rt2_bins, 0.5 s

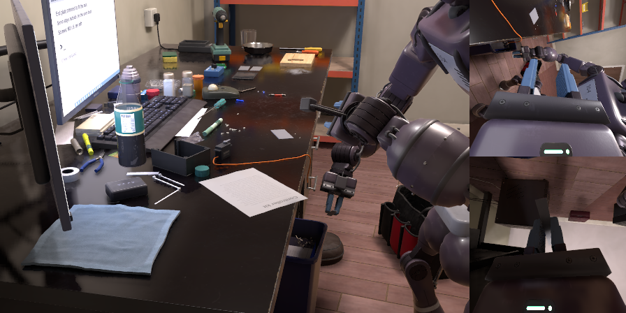R 506 -123 518, 25 56 -79, -97 12 -23, 14. L 561 211 904, 19 -95 -27, -44 -32 84, 35. Camera 742 1308 1247, 3 -93 -37, -100 -3 0

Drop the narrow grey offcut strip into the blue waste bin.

0 188 75 84 151 145 66 224 128 128 128 128 128 128 159
